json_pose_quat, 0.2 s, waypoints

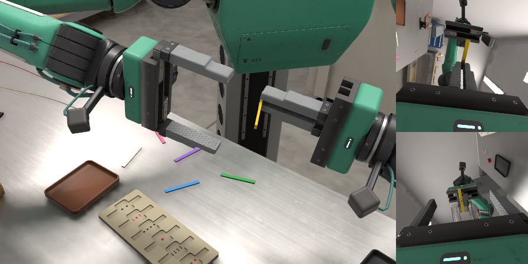R 496 -247 247, 59 80 -15, -17 -6 -98, 110. L 488 -173 250, -58 -80 14, 16 6 99, 6. Camera 936 -347 556, -79 14 -60, 18 98 0
{"right": {"position": [0.496, -0.247, 0.247], "rotation": [0.629, -0.708, 0.271, -0.173], "gripper": 0.110}, "left": {"position": [0.488, -0.173, 0.250], "rotation": [0.706, 0.634, -0.173, -0.265], "gripper": 0.006}}

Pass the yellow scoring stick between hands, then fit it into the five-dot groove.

{"right": {"position": [0.501, -0.240, 0.248], "rotation": [0.639, -0.712, 0.249, -0.151], "gripper": 0.070}, "left": {"position": [0.488, -0.174, 0.249], "gripper": 0.000}}
